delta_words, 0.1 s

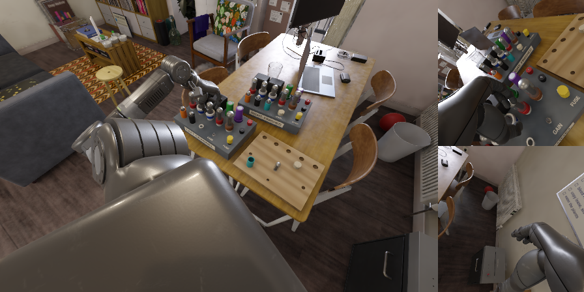R 597 117 33, 0 100 0, 85 0 53, 96, tips 15 -12 123, 21 106 124, 4 106 125, -13 107 122, -28 104 102. L -36 493 546, 0 100 1, -85 1 -53, 32, tips 15 -24 124, 24 -70 125, 6 -70 125, -10 -40 66, -21 -39 59. Base. Head 58 54. Camera 1452, 0 81 58, 100 0 0

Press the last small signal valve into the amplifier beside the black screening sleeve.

R right 0 tipaway 0 L right 48 down 12 near 30 tipaway 0 close 1t500501500i500500500m500500500r500500500l500500499 B500500500
